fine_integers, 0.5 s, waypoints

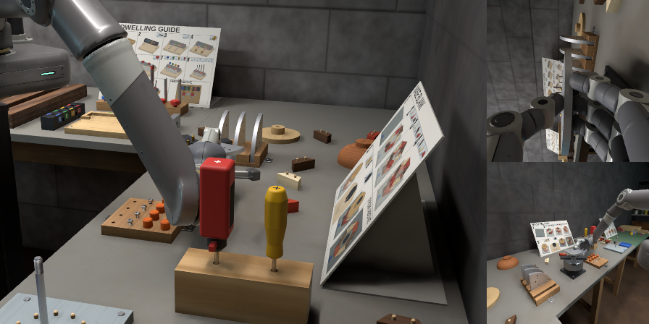R 530 222 108, -53 84 -7, 3 -7 -100, 5, tips 0 -16 176, 30 11 177, 0 13 178, -30 13 177. Camera 1242 -629 478, -57 76 -33, 79 61 3
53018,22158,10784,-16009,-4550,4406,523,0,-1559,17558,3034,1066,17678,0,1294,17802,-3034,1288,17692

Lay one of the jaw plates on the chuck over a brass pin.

53355,23369,10770,-16002,-4497,4372,0,0,-665,17159,3034,782,17658,0,640,17610,-3034,881,17579
